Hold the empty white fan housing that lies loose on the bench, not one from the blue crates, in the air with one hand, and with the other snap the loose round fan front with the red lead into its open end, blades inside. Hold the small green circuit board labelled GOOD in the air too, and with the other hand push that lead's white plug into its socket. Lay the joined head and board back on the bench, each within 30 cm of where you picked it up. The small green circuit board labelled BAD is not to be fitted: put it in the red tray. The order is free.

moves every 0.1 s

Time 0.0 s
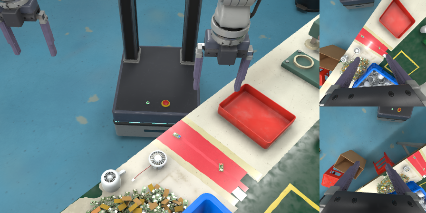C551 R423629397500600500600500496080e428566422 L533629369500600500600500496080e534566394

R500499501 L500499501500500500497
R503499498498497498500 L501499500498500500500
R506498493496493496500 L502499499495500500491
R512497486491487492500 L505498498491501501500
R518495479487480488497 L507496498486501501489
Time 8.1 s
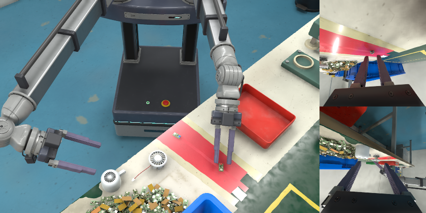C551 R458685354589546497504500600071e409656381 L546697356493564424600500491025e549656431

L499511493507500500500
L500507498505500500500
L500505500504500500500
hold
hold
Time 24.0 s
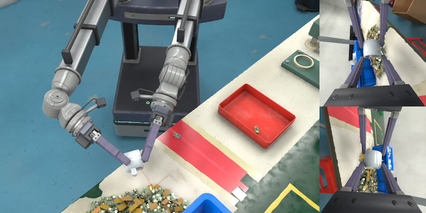C551 R480680348578537449514411457051e435657405 L490680350468537413485589543052e515657429

hold
hold
R501498501
R500498501500500500500 L501498501
R498498501 L507498503499500499500
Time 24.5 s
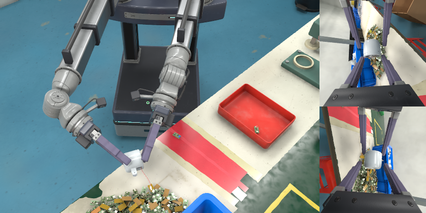C551 R480680348578537449514411457068e435657405 L490680350468537413485589543052e515657429

R493498502 L514498506499501496500
R488498503 L517499508496504489500
R484498505 L515499509494507480500
R482499505 L510499508491509473500
R481499505499500501497 L505499507490510469500
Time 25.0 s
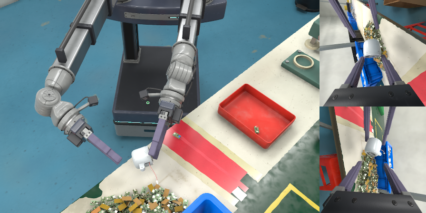C551 R474680349578537449514411457068e430657406 L496680353471537412514593535052e519657433

R484498504498499501500 L502499506490511467500
R488498504497498502500 L502499506490512466500
R494498503494497503500 L502499506490511467500
R498497502492496505500 L502499507491511467500
R501497501491495505491 L501499507491511467500
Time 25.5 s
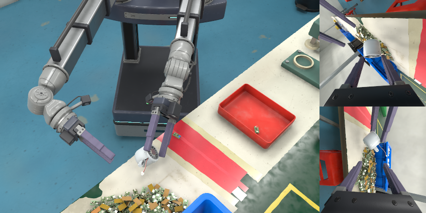C551 R470679350578536449520408466061e426657407 L497680356475538411567574512052e518657436

R501497501491494505486 L502499507491512466500
R502497501491494505500 L502499506492512466500
R502497501490494505496 L502500506492512466500
R502497501490495505500 L502500506492512466500
R501497501490495505495 L502500506493511468500
